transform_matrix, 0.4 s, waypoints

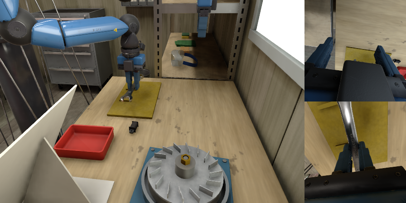R 366 4 77, 1 -1 -100, 100 -5 1, 19. L 617 165 254, 0 0 -100, 0 -100 0, 94. Base. Camera 562 -695 424, -15 85 -50, 99 16 -2
right matrix: 0.048 0.999 0.008 0.366 0.999 -0.048 -0.006 0.004 -0.006 0.008 -1.000 0.077; gripper: 0.019
left matrix: 1.000 0.000 -0.001 0.617 0.000 -1.000 0.000 0.165 -0.001 0.000 -1.000 0.254; gripper: 0.094
base: 0.000 0.000 0.000

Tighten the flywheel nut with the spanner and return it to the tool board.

right matrix: 0.007 1.000 0.005 0.330 1.000 -0.007 -0.003 0.044 -0.003 0.005 -1.000 0.048; gripper: 0.000
left matrix: 1.000 0.000 0.000 0.616 0.000 -1.000 0.000 0.165 0.000 0.000 -1.000 0.254
